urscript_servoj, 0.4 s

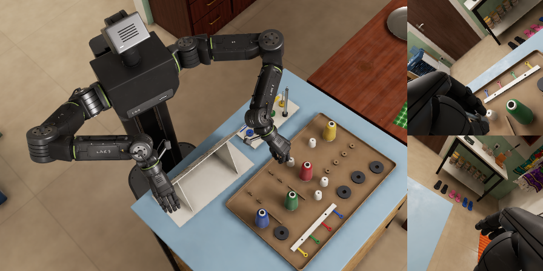R joints 130 37 -115 109 85 -67 72, 534 -118 439, 0 0 -100, 100 0 0, 81, tips 13 -10 103, 18 89 104, 3 90 105, -11 90 102, -24 88 86. L joints 99 63 -106 112 53 -72 81, 545 300 276, 1 1 -100, -92 -39 -1, 6, tips 13 -29 104, 19 -47 105, 5 -48 106, -8 -36 47, -19 -35 42. Torso joints 782. Base. Camera 1193 -208 1763, -50 19 -84, 50 86 -11
servoj([2.2759, 0.6530, -2.0073, 1.8948, 1.4839, -1.1773, 1.2500]) # right
rq_move(0) # right
set_thumb([0.013, -0.010, 0.103]) # right
set_index([0.018, 0.089, 0.104]) # right
set_middle([0.003, 0.090, 0.105]) # right
set_ring([-0.011, 0.090, 0.102]) # right
set_little([-0.024, 0.088, 0.086]) # right
servoj([1.7258, 1.0940, -1.8555, 1.9613, 0.9178, -1.2518, 1.4209]) # left
rq_move(236) # left
set_thumb([0.013, -0.029, 0.104]) # left
set_index([0.019, -0.047, 0.105]) # left
set_middle([0.005, -0.048, 0.106]) # left
set_ring([-0.008, -0.036, 0.047]) # left
set_little([-0.019, -0.035, 0.042]) # left
set_torso([0.782])
set_base([0.000, 0.000, 0.0000])

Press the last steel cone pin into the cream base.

servoj([2.2739, 0.6524, -2.0087, 1.8944, 1.4810, -1.1754, 1.2513]) # right
servoj([1.8278, 1.1792, -2.0118, 2.1855, 0.8681, -1.2593, 1.5277]) # left
rq_move(255) # left
set_thumb([0.014, -0.042, 0.100]) # left
set_index([0.018, -0.041, 0.103]) # left
set_middle([0.004, -0.041, 0.102]) # left
set_little([-0.018, -0.035, 0.042]) # left
set_base([0.000, 0.000, 0.0001])
